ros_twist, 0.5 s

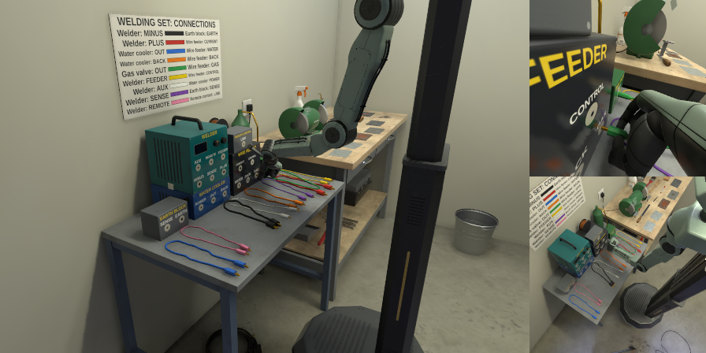R 593 -225 830, 43 -3 -90, -8 -100 -1, 3, tips 21 40 127, 24 70 130, 8 54 76, -14 51 67. Base. Camera -163 1213 1480, 43 -83 -37, -89 -46 0

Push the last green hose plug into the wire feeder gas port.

twist: {linear: {x: 0.011, y: 0.000, z: 0.000}, angular: {x: 0.00, y: 0.00, z: 0.00}}
gripper: {position: 0.000}
thumb: {thumb_x: 0.000, thumb_y: 0.000, thumb_z: 0.000}
index: {index_x: 0.000, index_y: 0.000, index_z: 0.000}
middle: {middle_x: 0.000, middle_y: 0.000, middle_z: 0.000}
ring: {ring_x: 0.000, ring_y: 0.000, ring_z: 0.000}
cmd_vel: {linear: {x: 0.000, y: 0.000}, angular: {z: 0.000}}
